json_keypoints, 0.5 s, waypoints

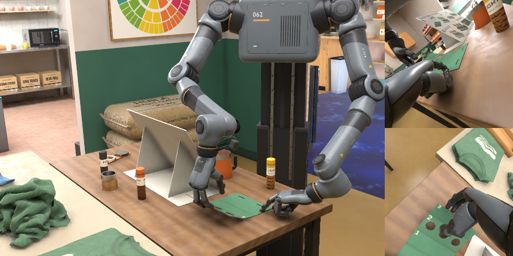R 551 -116 895, -41 25 -88, 74 -47 -48, 43, tips 17 17 124, 26 77 125, 6 76 124, -13 40 67. L 436 68 789, 1 -33 -94, -2 94 -33, 0, tips 35 -77 95, 30 -110 121, 6 -40 65, -13 -37 59. Base. Camera 1749 240 1459, -91 -32 -26, -32 95 -3
{"right": {"points": [599.7, -146.3, 1000.7, 527.6, -101.0, 910.5, 574.6, -130.5, 880.2], "thumb": [16.8, 16.7, 123.7], "index": [26.2, 76.6, 124.8], "middle": [5.6, 76.4, 124.0], "ring": [-13.1, 40.3, 67.0]}, "left": {"points": [434.5, 107.8, 902.6, 435.3, 77.5, 786.1, 435.8, 58.6, 792.7], "thumb": [35.0, -77.1, 94.7], "index": [29.5, -109.8, 120.7], "middle": [5.6, -40.0, 64.9], "ring": [-13.0, -37.4, 59.3]}, "base": [0.0, 0.0, 0.000]}

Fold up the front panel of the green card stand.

{"right": {"points": [594.2, -139.4, 1000.3, 525.8, -96.5, 908.3, 561.3, -118.8, 884.2], "thumb": [16.1, 16.8, 123.5], "index": [26.3, 77.3, 125.1], "middle": [5.6, 65.8, 122.2], "ring": [-12.9, 40.5, 66.3]}, "left": {"points": [435.7, 105.0, 888.5, 437.1, 83.3, 770.1, 437.9, 64.0, 775.3], "thumb": [35.1, -77.4, 94.3], "index": [26.6, -82.2, 126.4], "middle": [5.6, -39.9, 65.6], "ring": [-12.8, -37.4, 59.2]}}
